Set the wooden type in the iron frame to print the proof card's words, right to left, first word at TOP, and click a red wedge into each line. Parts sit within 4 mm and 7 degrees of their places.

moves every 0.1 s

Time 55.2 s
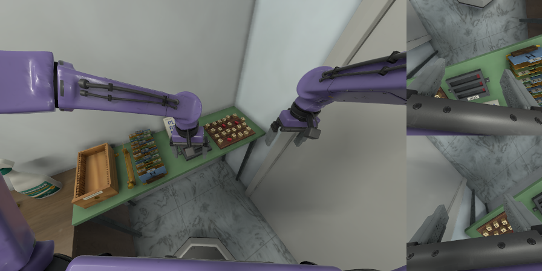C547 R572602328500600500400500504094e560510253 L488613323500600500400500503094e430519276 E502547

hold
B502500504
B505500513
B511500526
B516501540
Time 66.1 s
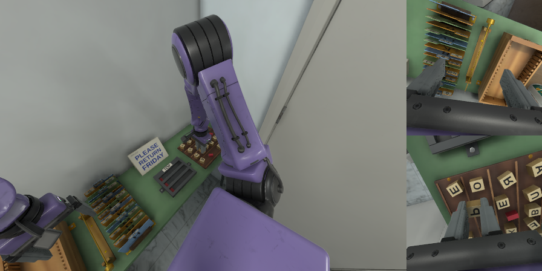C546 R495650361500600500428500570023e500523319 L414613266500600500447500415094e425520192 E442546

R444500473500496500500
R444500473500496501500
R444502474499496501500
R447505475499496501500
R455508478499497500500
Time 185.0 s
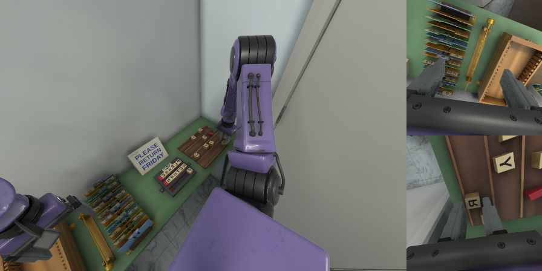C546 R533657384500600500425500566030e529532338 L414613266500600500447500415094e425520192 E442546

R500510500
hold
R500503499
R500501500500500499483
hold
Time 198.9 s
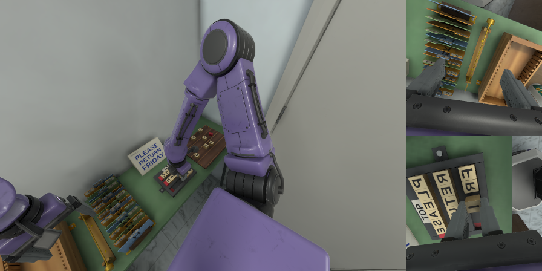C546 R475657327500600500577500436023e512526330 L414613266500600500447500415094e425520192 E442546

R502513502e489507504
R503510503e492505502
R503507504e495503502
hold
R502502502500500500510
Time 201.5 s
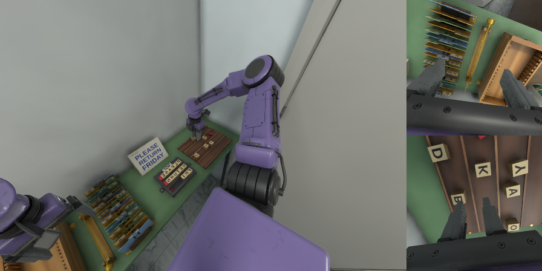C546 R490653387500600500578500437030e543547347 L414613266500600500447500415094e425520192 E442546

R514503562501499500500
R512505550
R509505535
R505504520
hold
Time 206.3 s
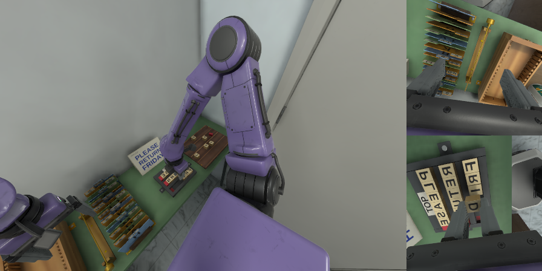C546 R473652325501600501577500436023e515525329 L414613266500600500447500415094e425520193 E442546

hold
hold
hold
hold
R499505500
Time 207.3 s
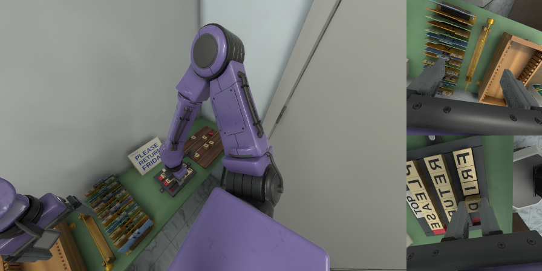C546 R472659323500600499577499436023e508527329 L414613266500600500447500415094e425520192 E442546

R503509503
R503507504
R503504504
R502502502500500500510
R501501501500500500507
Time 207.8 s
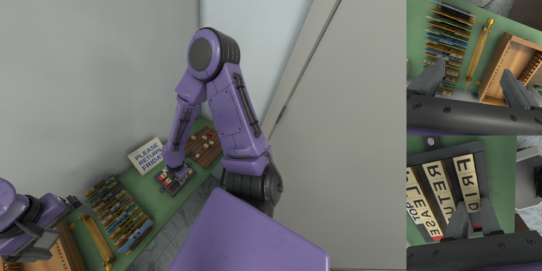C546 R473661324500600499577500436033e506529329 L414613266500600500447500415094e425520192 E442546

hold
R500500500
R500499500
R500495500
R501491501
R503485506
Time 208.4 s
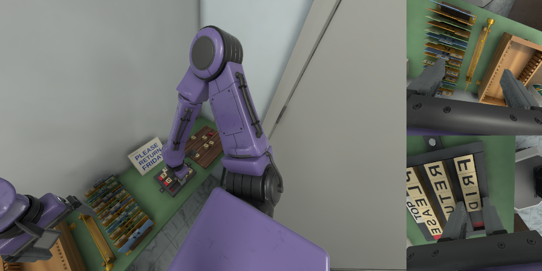C546 R473659324500600500577500436030e507528330 L414613266500600500447500415094e425520192 E442546

R508481513
R516481527501499500500
R525484541500498500500e557503515
R531489552500498500500e562509517
R535494558500497500500e561514516
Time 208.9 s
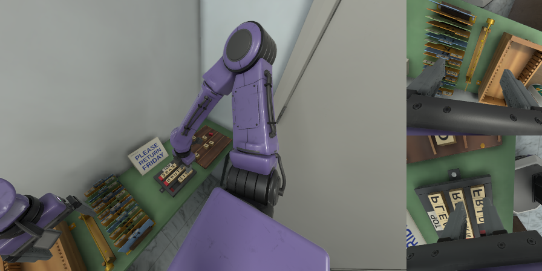C546 R481653338499600500578500437030e526528334 L414613266500600500447500415094e425520192 E442546

R538498561e549512510
R539500562500497499500e533507503
R539500563500497499500e519503500
R539500564501497499500e510502500
R538501562e503503502
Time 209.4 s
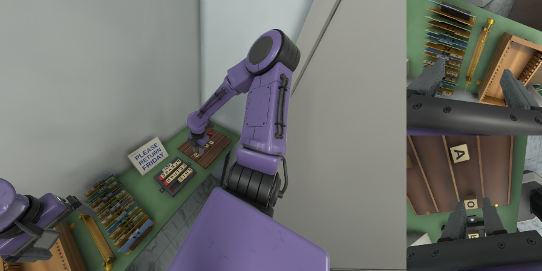C546 R496653363500600499580500440030e540531336 L414613266500600500447500415094e425520192 E442546

R535503558501498500500e498504505
R528505546501498500500e494505506
R520505533e492504505
R511503518
R505501509
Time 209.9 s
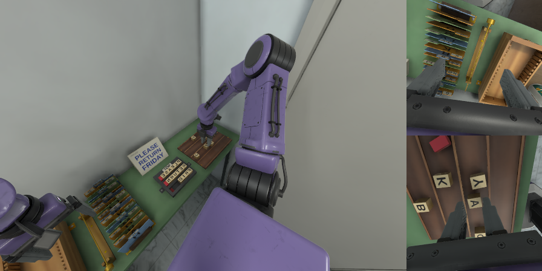C546 R505654378500600499582500442030e539533338 L414613266500600500447500415094e425520192 E442546

hold
hold
R500500500
hold
R500503499
R500508498e492502503
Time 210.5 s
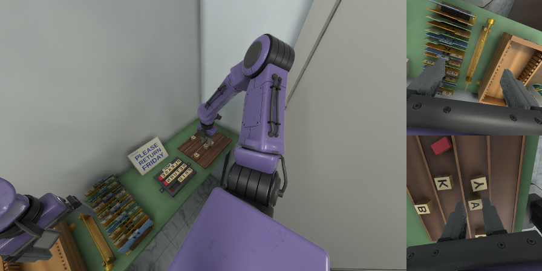C546 R505655378500600500582500442030e539533338 L414613266500600500447500415094e425520192 E442546

R500513498e488504505
R500514498e486505506
R500513499e489505505
R500510500
R500506500
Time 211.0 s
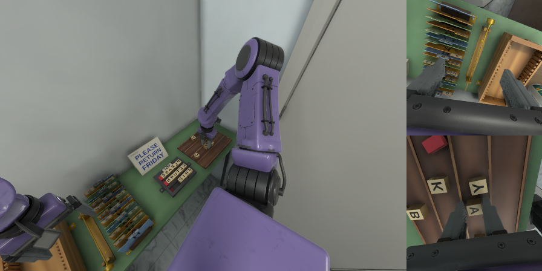C546 R506660378500600500582500442030e534535340 L414613266500600500447500415094e425520192 E442546

R500503500
R500501500500500500483
hold
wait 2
R500498500
R500493500
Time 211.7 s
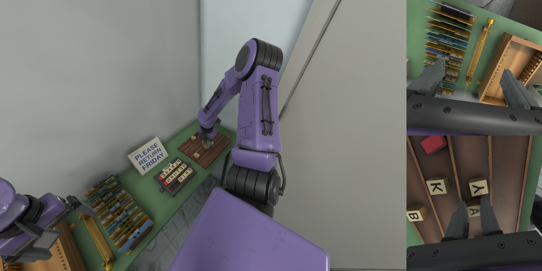C546 R505660378500600500582500442023e534535341 L414613266500600500447500415094e425520192 E442546

R500486500
R500479500
R499477498500502500500
R497478495500506500500e494483486
R494484489500514499500e483483485
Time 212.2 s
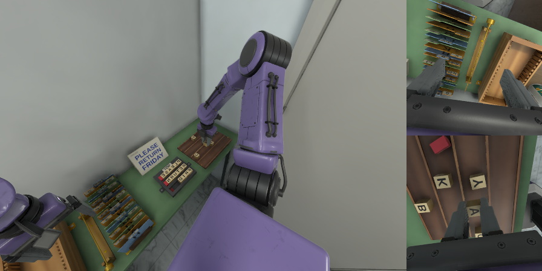C546 R505653377500600500580500440023e535531337 L414613266500600500447500415094e425520192 E442546

R489490482500524499500e473483484
R485495476500534500500e468485484
R482498471500543500500
R481499469499548501500
R480500468499551500500
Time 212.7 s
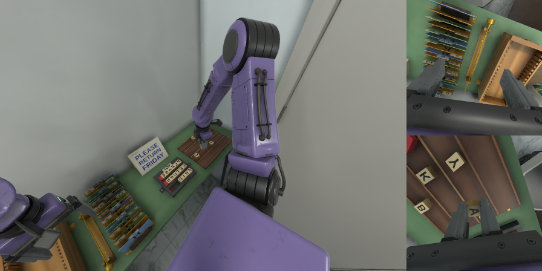C546 R500650370500600500551500414023e522524330 L414613266500600500447500415094e425520192 E442546

R480500468499552500500
R480500467500552500500
R480500467500552501500
R480500467500552501500
R480500468499552501500
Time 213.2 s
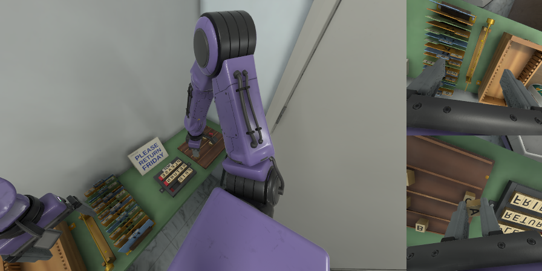C546 R492650357500600500481500402023e508521320 L414613266500600500447500415094e425520192 E442546

R480500468499552500500
R480500468499552500500
R480500468500552500500
R480500467500552500500
R481500468500552501500
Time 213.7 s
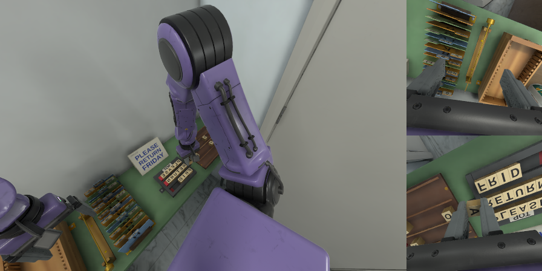C546 R483650343500600500416501445023e496520307 L414613266500600500447500415094e425520192 E442546

R481500468499552501500
R480500468499552501500
R480500468499553500500
R480500468500553500500e489502468
R481502468500550500500e495501478
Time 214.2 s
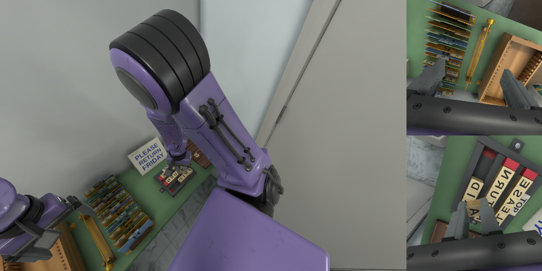C546 R475650330500600500401500516023e488521292 L414613266500600500447500415094e425520192 E442546

R481505470500546501500e499500489
R484508474500538501500e499501496
R488508481499529501500e499501501
R492506488499518500500e499501503
R496503493e500500503
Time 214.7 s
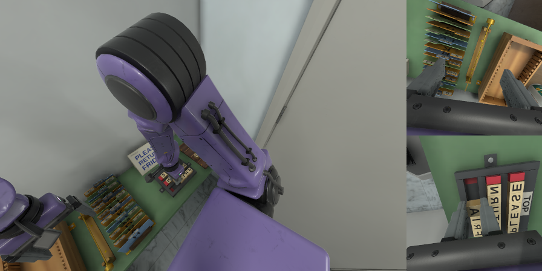C546 R469653320500600500421500561023e487521290 L414613266500600500447500415094e425520192 E442546

R499501497500504500500e500499502
R500500499
hold
hold
R500505500
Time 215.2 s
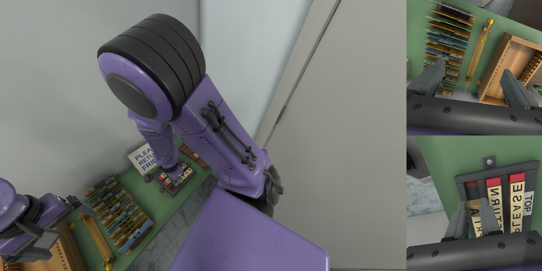C546 R468653319500600500423500564023e487521290 L414613266500600500447500415094e425520192 E442546

R501509501
R501514501
R501515502
R501515502
R501512502
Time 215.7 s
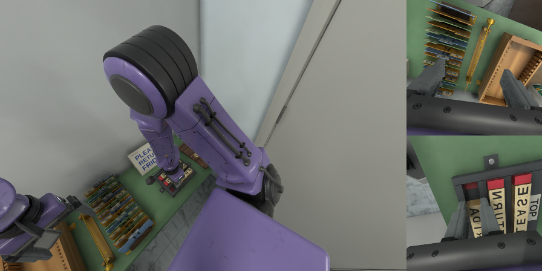C546 R469658320500600500423500564023e484524295 L414613266500600500447500415094e425520192 E442546

R502509503
R502507504
R502504504
R501502503500500500510
R501501502500500500507
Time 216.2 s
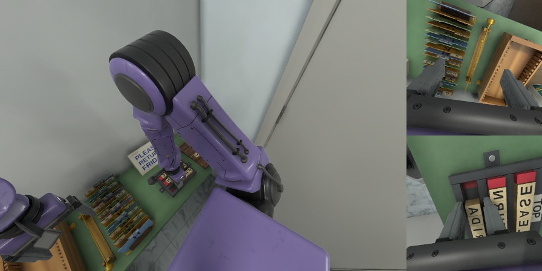C546 R470661321500600500423500564033e483526299 L414613266500600500447500415094e425520192 E442546

hold
hold
R500499500
R500495499
R501491500
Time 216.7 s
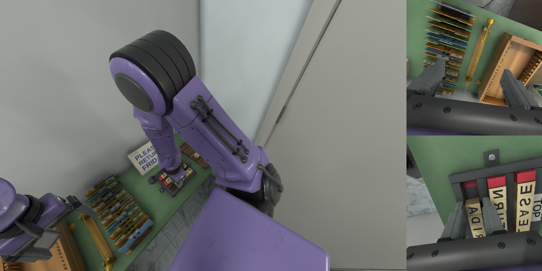C546 R470660321500600500423500564030e483526299 L414613266500600500447500415094e425520192 E442546

R504485505
R509481512500499500500
R517481526
R526484538500498500500
R534490549500497500500
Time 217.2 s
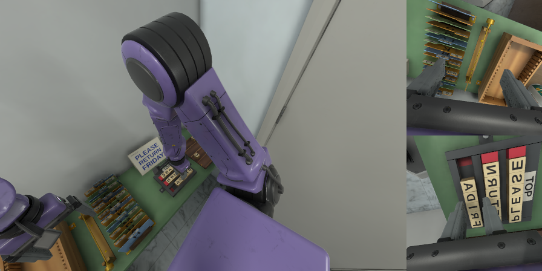C546 R476653330500600500422500563030e489521299 L414613266500600500447500415094e425520193 E442546

R539494555
R541497559501497500500
R542499560501497500500
R543500560
R543500560501497499500
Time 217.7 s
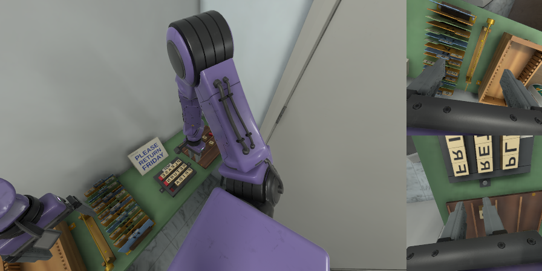C546 R490652350499600500420499560030e499522315 L414613266500600500447500415094e425520192 E442546

R543500560
R542501560501497499500
R541502558500497499500
R538504554
R530505542500498500500
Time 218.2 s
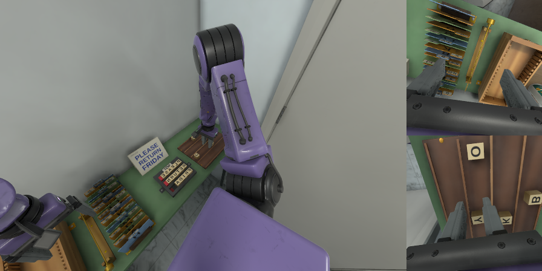C546 R508653376500600499418500557030e508527329 L414613266500600500447500415094e425520192 E442546

R522505530501498500500
R512504517
hold
hold
hold
hold
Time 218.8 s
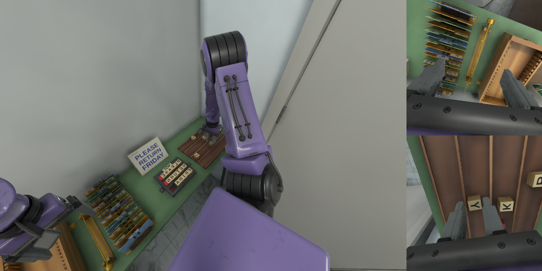C546 R512654382500600500417500556030e511530334 L414613266500600500447500415094e425520192 E442546

R500505501
R500510501
R500514501
R499514501
R500511501
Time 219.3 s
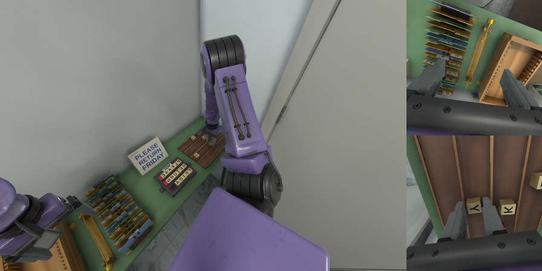C546 R512658382500600500417500556030e511533336 L414613266500600500447500415094e425520192 E442546

R500508500
hold
R500503499
hold
hold
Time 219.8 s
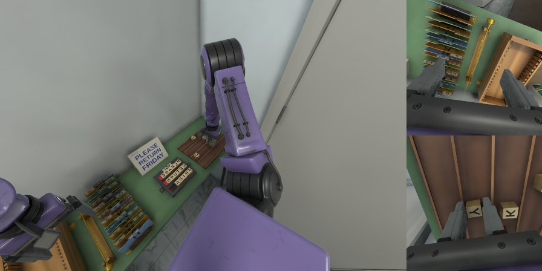C546 R512660382500600500417500556030e511534337 L414613266500600500447500415094e425520192 E442546

R500500500
R500500500500500500483
hold
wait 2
R500497500
R500492500
